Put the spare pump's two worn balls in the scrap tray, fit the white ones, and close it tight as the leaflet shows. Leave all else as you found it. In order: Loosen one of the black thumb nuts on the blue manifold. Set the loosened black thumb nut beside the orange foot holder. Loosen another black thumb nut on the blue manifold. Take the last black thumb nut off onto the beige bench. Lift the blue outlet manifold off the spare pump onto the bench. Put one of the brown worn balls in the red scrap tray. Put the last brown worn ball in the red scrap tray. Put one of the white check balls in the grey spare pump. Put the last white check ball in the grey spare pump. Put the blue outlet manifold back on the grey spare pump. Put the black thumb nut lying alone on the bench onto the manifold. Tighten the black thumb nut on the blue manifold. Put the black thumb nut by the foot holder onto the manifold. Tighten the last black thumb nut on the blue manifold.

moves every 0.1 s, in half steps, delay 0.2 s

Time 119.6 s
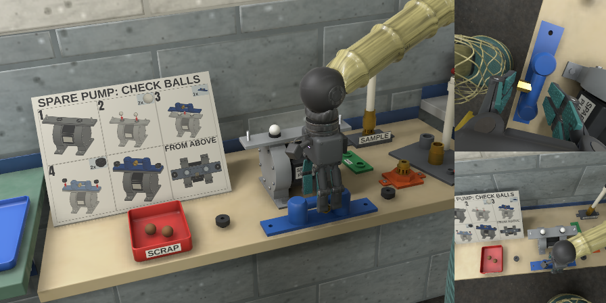C527 R542636463500600500474500597063e645539509

hold
hold
R500498500500500500470
hold
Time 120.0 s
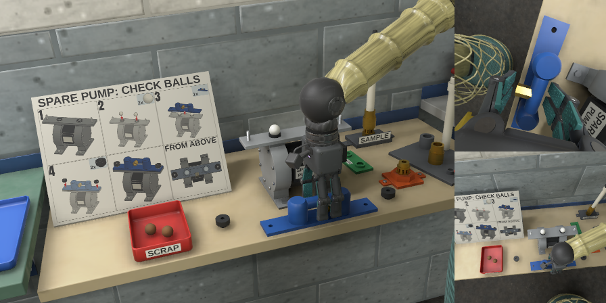C527 R542639463500600500474500597063e644540510

hold
hold
hold
hold
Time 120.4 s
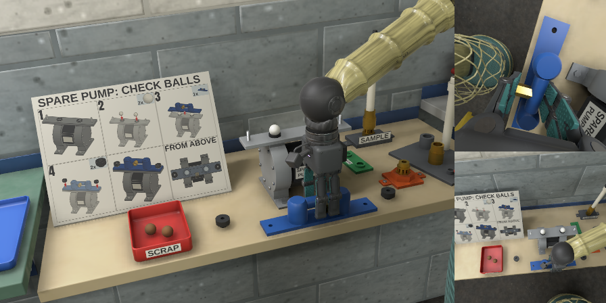C527 R542639463500600500474500597045e644540510

hold
hold
R500476500
R499448502
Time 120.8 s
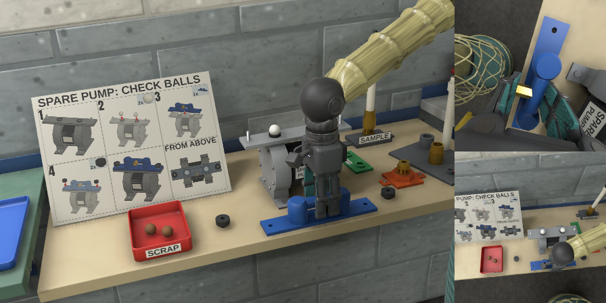C527 R542639463500600500474500597045e644540510

R498422508
R495406513
R493398519
R492396523e522468485
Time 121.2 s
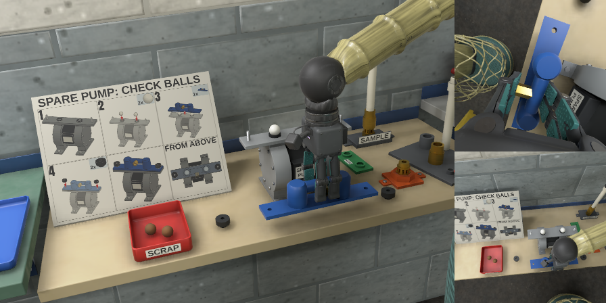C527 R542624465500600500474500597045e649534507

R491400527
R489404532501502498500
R486410546
R484420560
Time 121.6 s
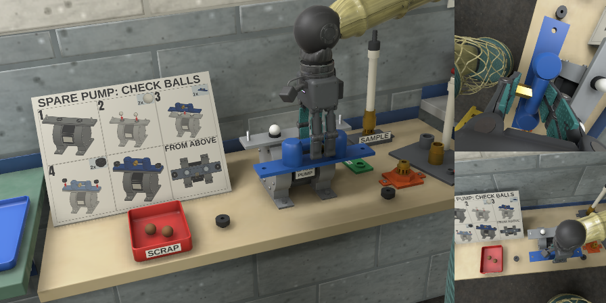C527 R540602471500600500475500597045e653527504

R482446578
R481474588
R483492580
R486500562
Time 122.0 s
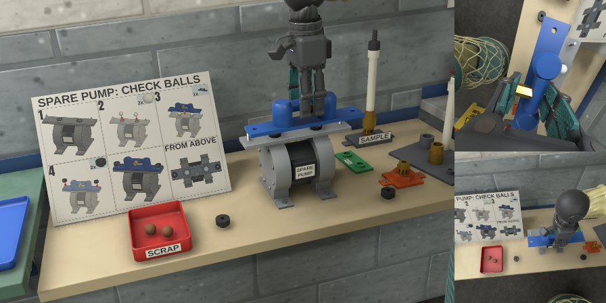C527 R537589486501600499475501597045e654526503

R493510535
R496520514
R499516504
R500506500
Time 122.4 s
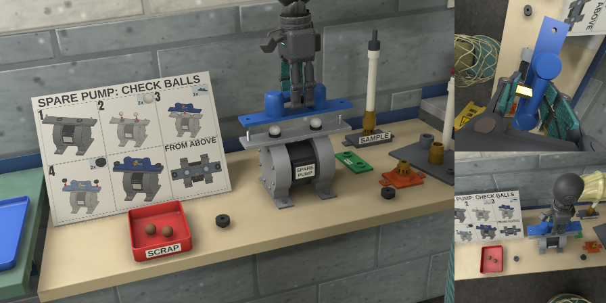C527 R535591496501600500475501597045e653529505

hold
hold
hold
R498508499
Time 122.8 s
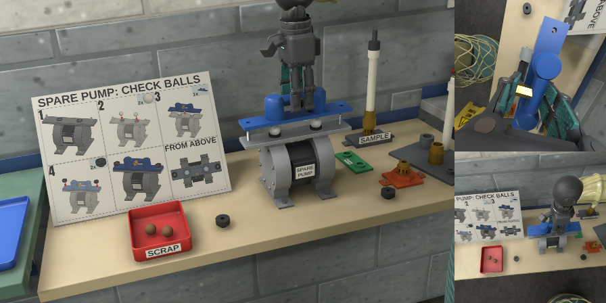C527 R535592496501600500475500597045e653529505

R499516498
R499518498
R500514500
R500512500
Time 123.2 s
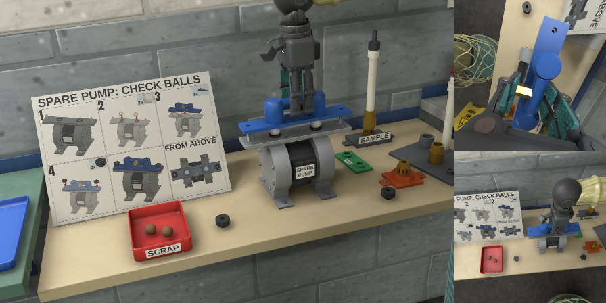C527 R534595496501600500475500597045e653530506

R501512498
hold
hold
R500498500
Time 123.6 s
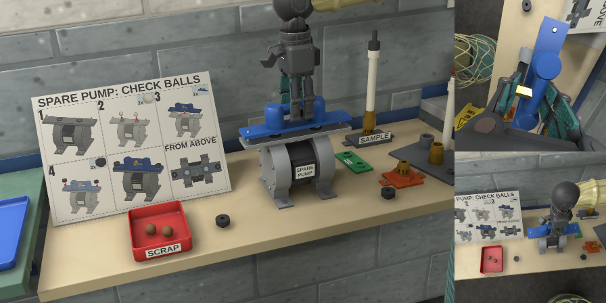C527 R534598495501600500475500597045e653531506

hold
R500500500
R500506500
R500514500
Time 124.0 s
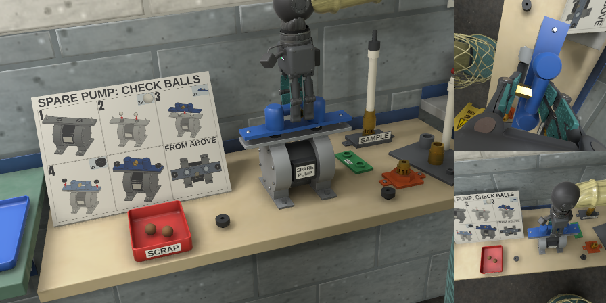C527 R535598496501600500475500597045e653531506

R498518499
R498516499500500500516
R501510498
hold
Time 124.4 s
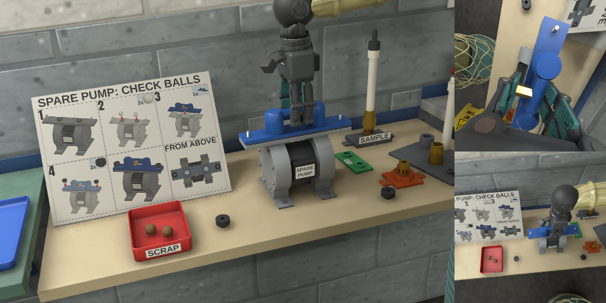C527 R534601496500600500475500597046e652533507

hold
hold
hold
R498472499
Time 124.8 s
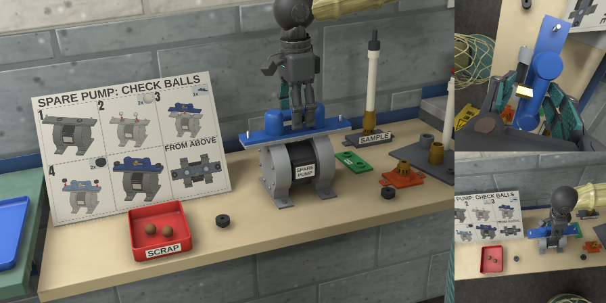C527 R534602495500600500475500597061e652533507

R495446497500498500488
R475440485500488500500
R450450470500474500500
R428468460500464500500
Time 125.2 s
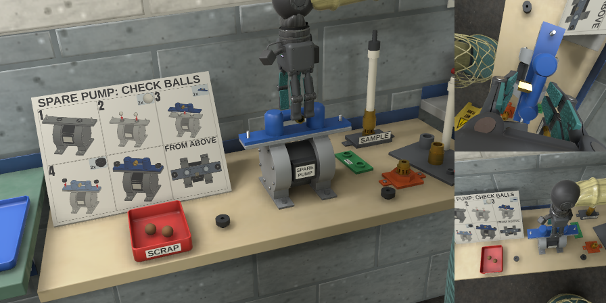C527 R532593494500600500472500596049e651529505

R419484452500458500500e418514491
R423506453500454500500
R433526458500454500500
R442544460499454502500
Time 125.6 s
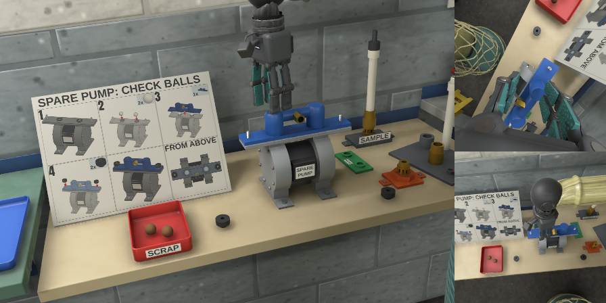C527 R516589485501600500444501583049e634532503

R448554462499454502500
R453564467499454502500
R457572468499456502500
R461580467499456502500
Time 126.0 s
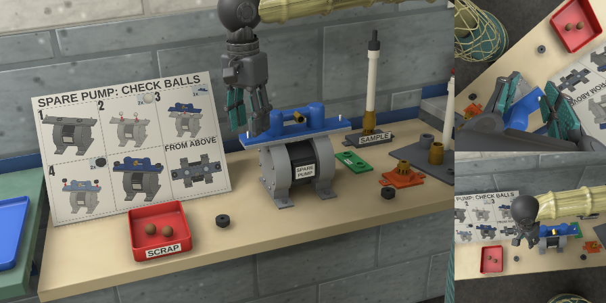C527 R504600477501600500419501558049e620540503

R462584470499454502500
R464586470499454502500
R466588471499454502500
R470586473502458501500
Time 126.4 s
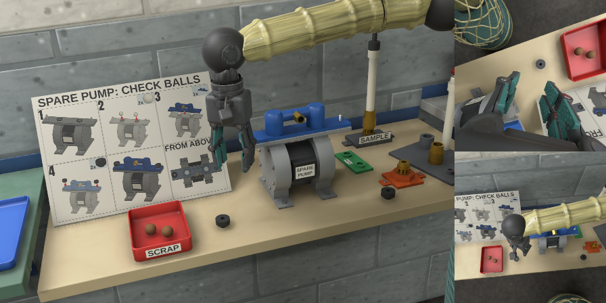C527 R496618470500600499404500527049e610553503

R473578476502462501500
R480556480499472502500
R488536489499482502500
R495516495
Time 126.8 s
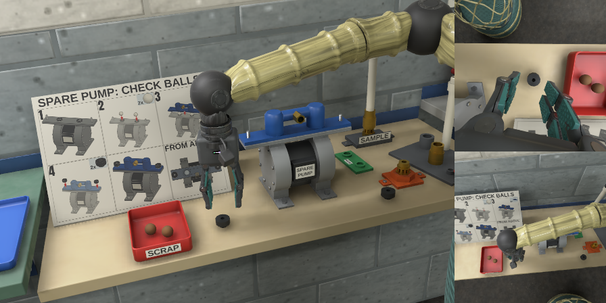C527 R490635465500600500400500500049e602563503

R497506497500496500500
hold
hold
hold
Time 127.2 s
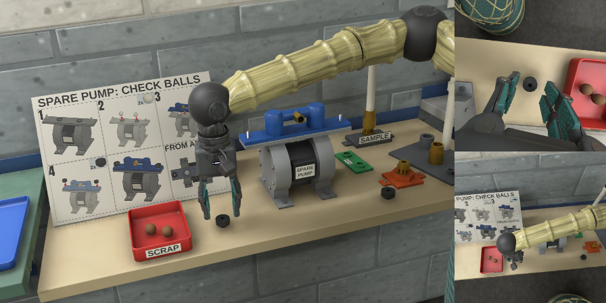C527 R489638465500600500400500495049e601565502

hold
R500514500
R502528501
R502532501
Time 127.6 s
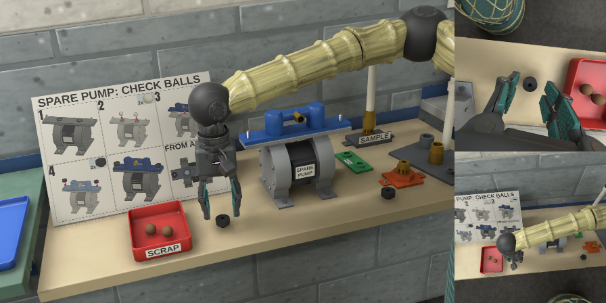C527 R489639465500600500400500495049e601565502

R500524500
R500514500
hold
hold
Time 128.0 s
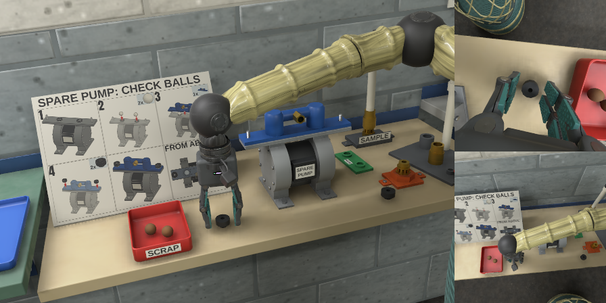C527 R489644465500600500400500495049e601568503

R501498498500500500469
hold
R500500500
hold
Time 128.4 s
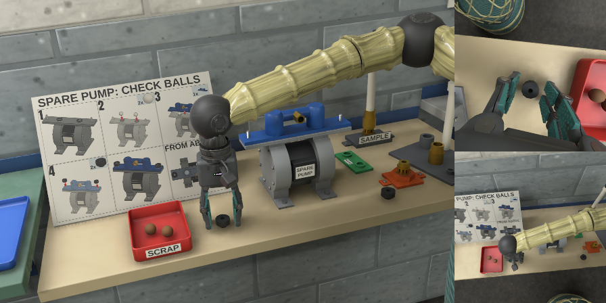C527 R489644465500600500400500495033e601568503

hold
hold
R500474500
R501444502500494500500
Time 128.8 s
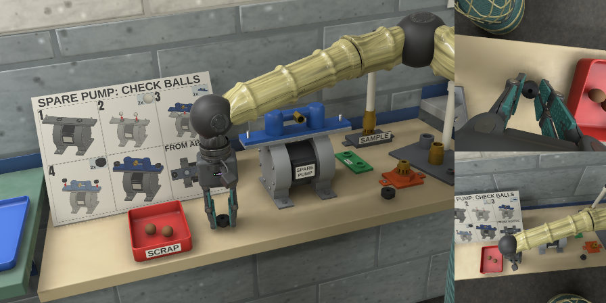C527 R489644465500600500400500495028e601568503

R507418512500474500500
R511408520500454500500
R516404525500442500500
R518408527500436500500
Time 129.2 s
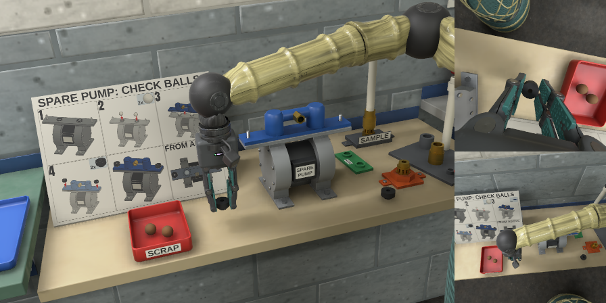C527 R491628467500600500403500476028e604561503

R517408529500434500500
R519412532500434500500
R520414534500434500500
R523420539501436498500
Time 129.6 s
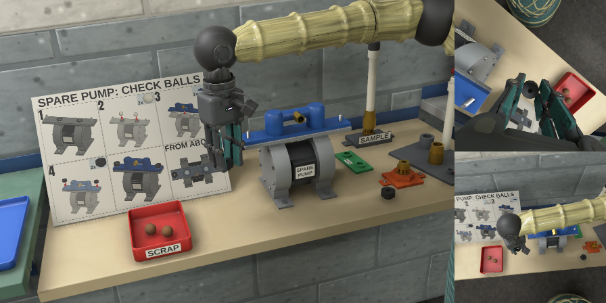C527 R495608474499600500426499433028e610556505

R531436549501436498500
R537456557500438500500
R541480558500446500500
R536502551500456500500
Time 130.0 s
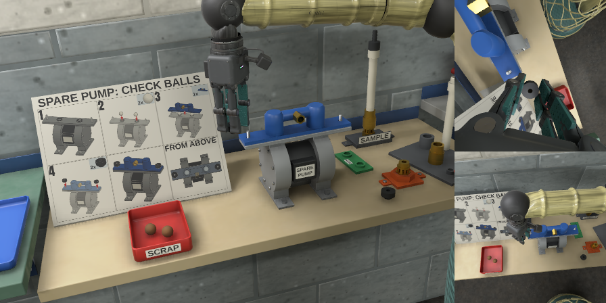C527 R501594484500600500465499406028e617554507

R522518533500472500500
R511524515501486498500
R503516505
R500506500
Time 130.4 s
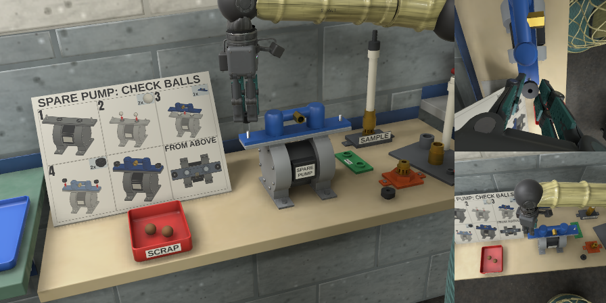C527 R507596492500600499488499401028e623558511

hold
hold
hold
R500506500
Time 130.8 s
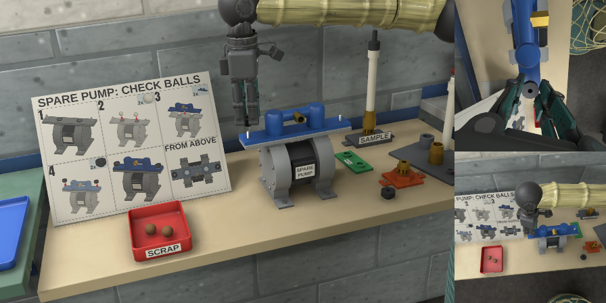C527 R507597492500600500488500401028e623558511

R501510498
R500514500
R500514500
R500514500
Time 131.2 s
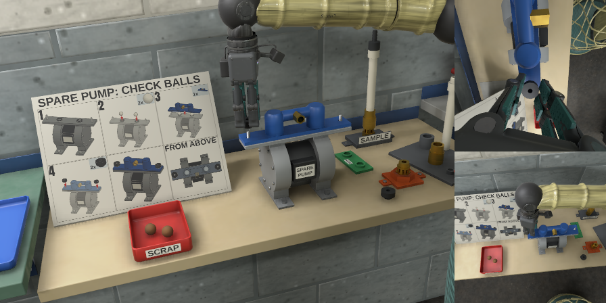C527 R507599492500600500488500401028e623559511

R501512498
hold
hold
hold
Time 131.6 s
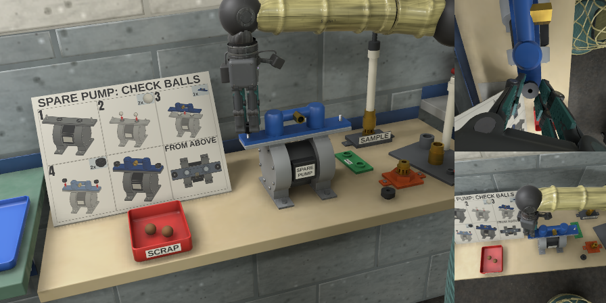C527 R507601492500600500488500401028e623560512

R500506500
R500512500500506500500
R500510500500542500500
R500502500500582500500
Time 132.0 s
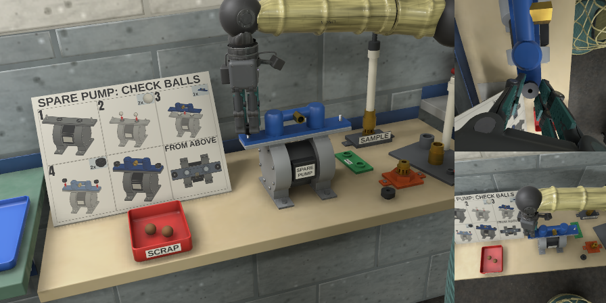C527 R507603492500600500486500401028e623561512

R500500500502600501500e503480495
R500500500502602501500
R500500500500602500500
R498500499500602500500
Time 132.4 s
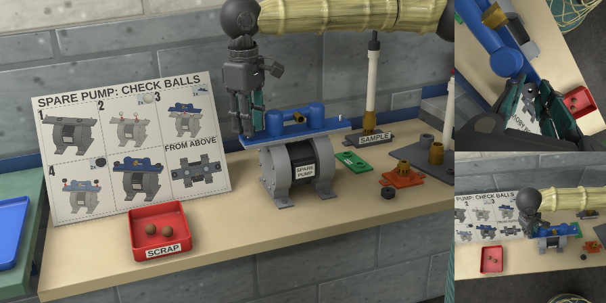C527 R507603492500600500427500432028e624557511

R498500499501602498500
R500500500501602498500
R500500500502602499500
R500500500502602499500
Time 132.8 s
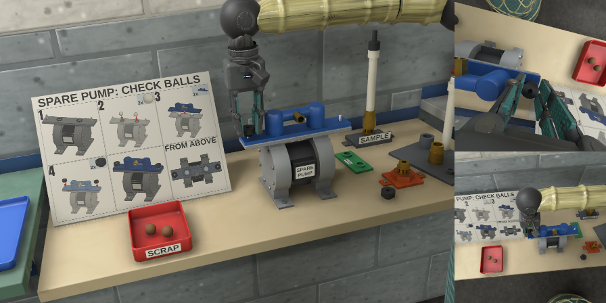C527 R507603492500600499400500502028e625550509

R500500500501604498500
R500500500501606498500
R500500500501608498500
R500500500501608498500
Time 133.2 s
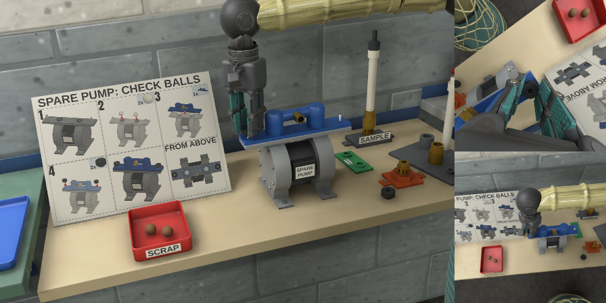C527 R507603491499600500431500572028e625542505

R500502500501608498500
R500502500501608498500
R500502500501606498500
R500502500501606498500
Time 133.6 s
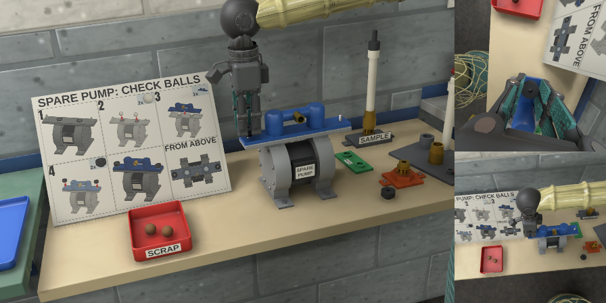C527 R507603491500600500506500600028e625533501

R502502501501608498500
R502502501501608498500
R502502501501606498500
R502502501501608498500
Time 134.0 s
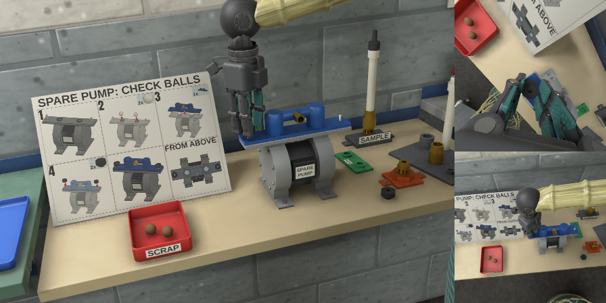C527 R507603491500600500576501565028e624523494

R502502501502608499500
R502502501502608499500
R502502501501608498500
R502502501501606496500
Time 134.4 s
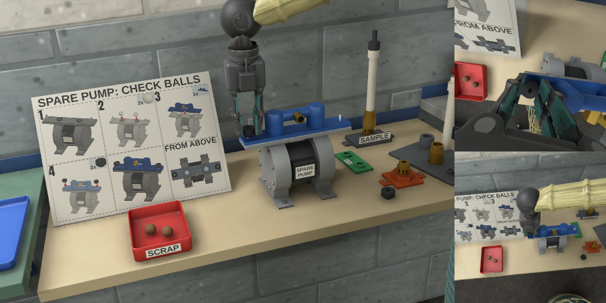C527 R507603491499600499599501489028e622513485

R502502501501606496500
R502502501501608496500
R501502502501584496500
R501502502501540496500
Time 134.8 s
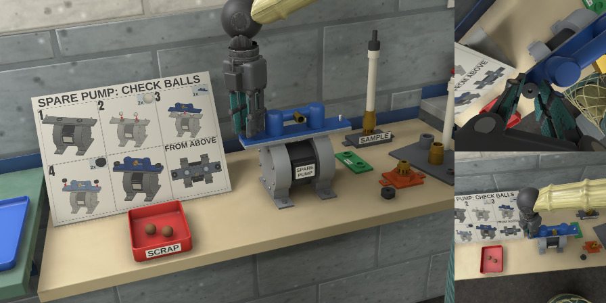C527 R507603491499600499560500420028e617504473

hold
R501502502501500498500
hold
R501502502501498498510
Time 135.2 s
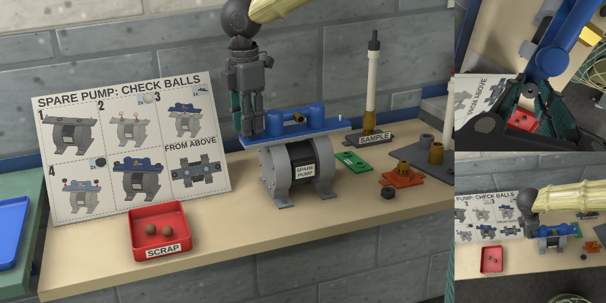C527 R507603491499600500545500411028e616502470

R501502502501498498508
hold
hold
R499500498500476500500
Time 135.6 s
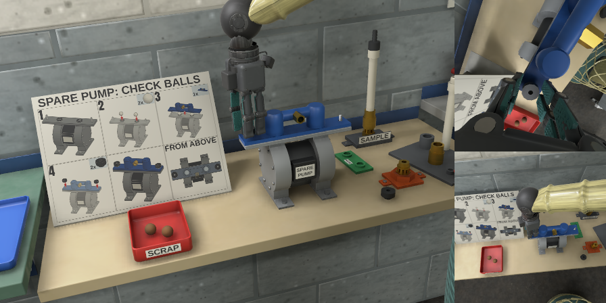C527 R507603492500600500545500411036e616502470

R501500498500434500500
R502500501500406500500
R499498502500398500500e521540553
R498500499498396499500
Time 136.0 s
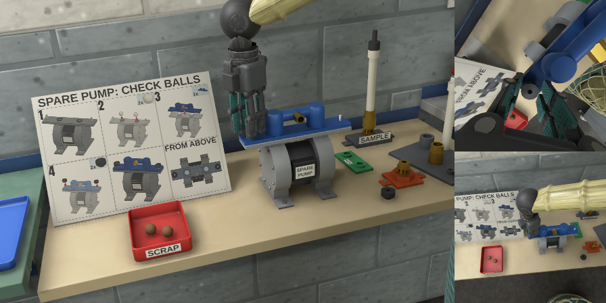C527 R507603492500600500578500437036e619506477

R500500500498396499500
R502500501499398502500
R500500500499398502500
R499500498500396500500
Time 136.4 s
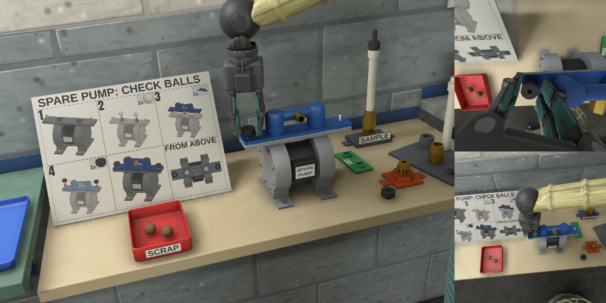C527 R507603492500600500599500510036e623516488

R498500499500396500500
R500500500498396499500
R502500499498398499500e505540528
R501500498500398500500
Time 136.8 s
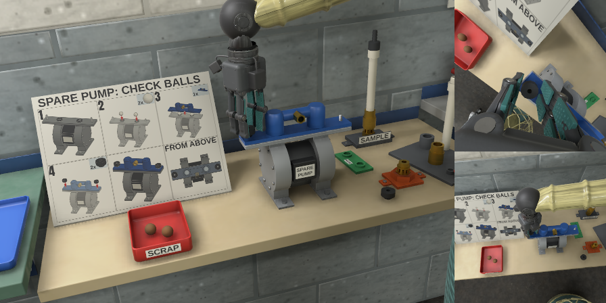C527 R507603492500600500563500578036e625527497

R499500498500396500500
R498500499500396500500
R499500502500398500500
R500500500500398500500
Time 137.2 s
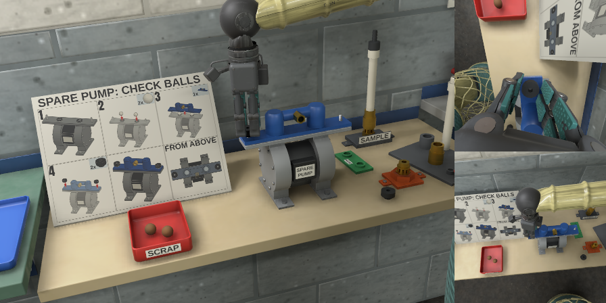C527 R507603492500600500490500599036e625536502

R501500498500396500500
R501500498498396499500
R500500500498396499500
R498500499500398500500
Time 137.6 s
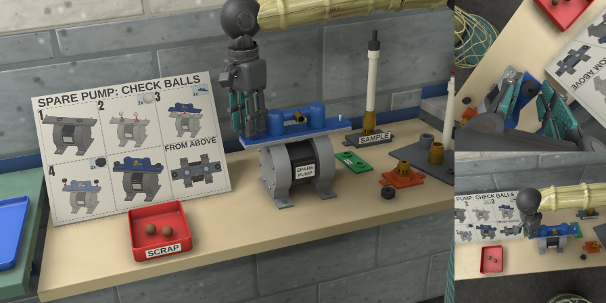C527 R507603492500600500423500563036e625544506

R498500499500398500500
R499500498500396500500
R501502498500396500500
R500500500500396500500
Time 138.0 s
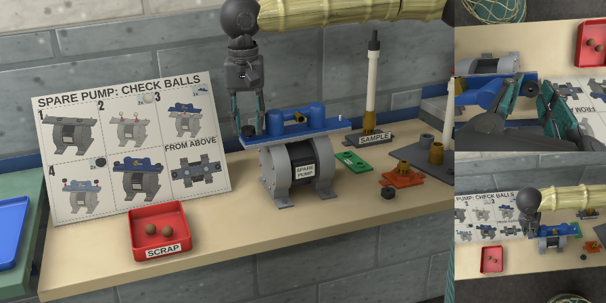C527 R507603492500600500400500490036e625552509

R500500500500396500500
R498500499500420500500
R501500498500462500500
hold
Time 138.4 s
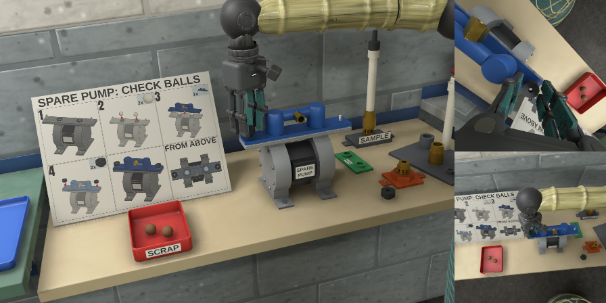C527 R507603492500600500431500427036e624558511

hold
hold
R500500500500500500482
hold
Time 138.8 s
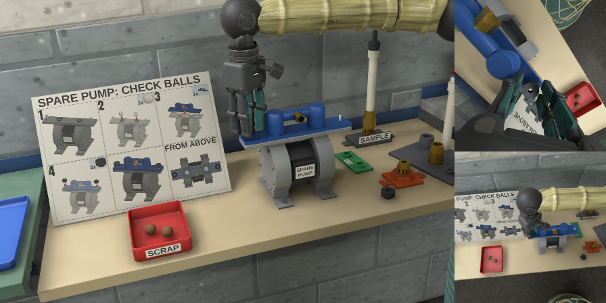C527 R507603492500600500434500425036e624558511

hold
hold
hold
hold
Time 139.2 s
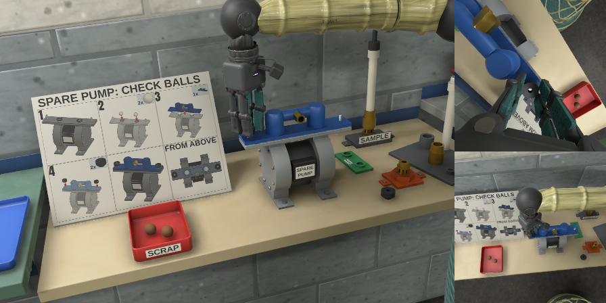C527 R507603492500600500435500424028e624558511

R500500500500524500500
R500500500500566500500
R500500500501594498500
R500500500501602498500
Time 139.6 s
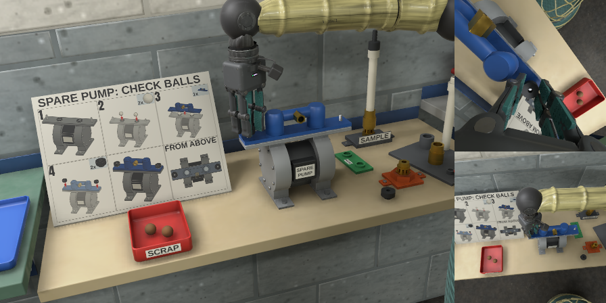C527 R507603492500600500419500441028e624556511

R500500500500604500500
R500500500501604498500
R500500500501604498500e499472489
R500500500501604498500
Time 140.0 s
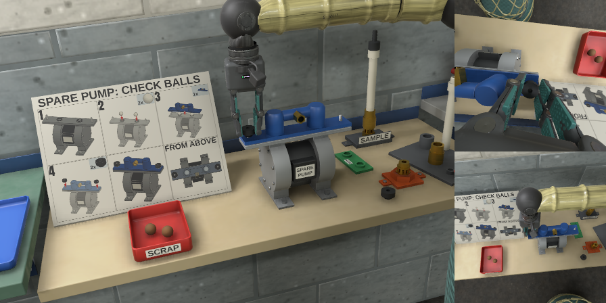C527 R507603491500600500401500515028e625549508

R500500500501604498500
R500500500501604498500
R500500500501604498500
R500502500501604498500
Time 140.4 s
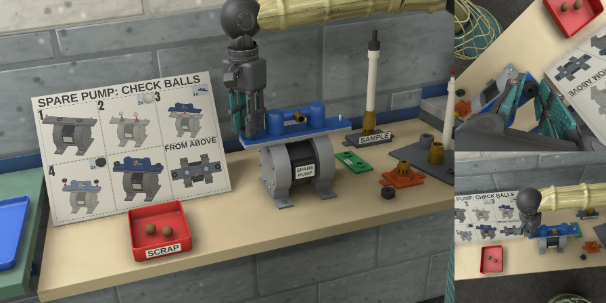C527 R507603491499600500441500581028e625542506

R500502500501602498500
R500502500501602498500
R502502501501604498500
R502502501501604498500
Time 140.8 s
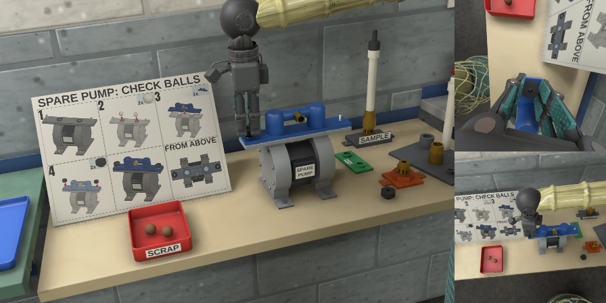C527 R507603491500600500514500599028e625533501

R502502501501604498500
R502502501501604498500
R502502501501604498500
R502502501501604498500
